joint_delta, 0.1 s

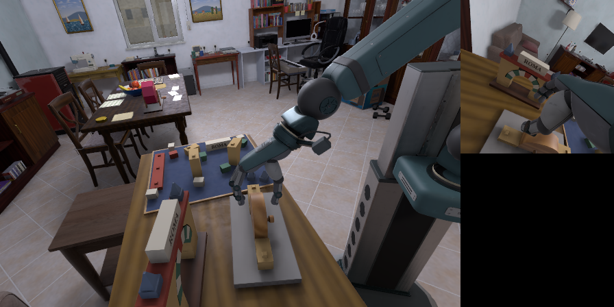R joints 69 11 112 17 19, 282 -499 242, 21 1 -98, 10 -99 1, 56, tips 15 11 125, 21 82 126, 4 82 126. Torso joints 636. Base. Camera 639 -443 589, -81 -24 -53, -23 97 -9

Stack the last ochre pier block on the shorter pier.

R502499501500499499t500500500i500501500m500500500 B495500500
